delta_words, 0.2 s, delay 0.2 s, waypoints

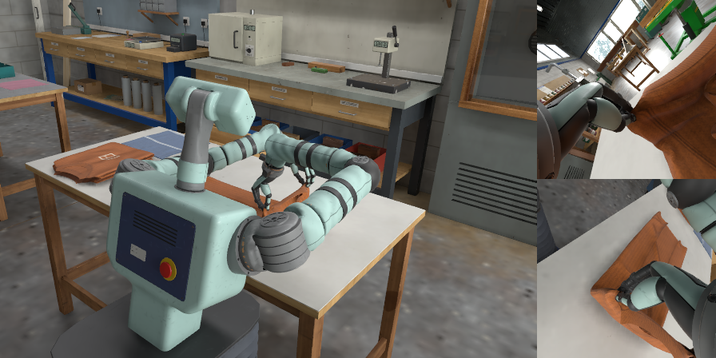R 13 644 1251, 26 94 -22, -72 34 60, 0, tips 15 35 103, 18 46 105, 7 45 105. L 145 643 1432, 28 94 -19, -78 34 52, 0, tips 14 -37 102, 17 -48 105, 4 -49 105. Base. Camera 1575, 1 40 92, 100 -3 0

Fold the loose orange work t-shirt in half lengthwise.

R left 2 up 1 tipaway 0t504532480i497478487m497489494 L left 2 tipaway 0t504471481i499523488m500510495 B499602499
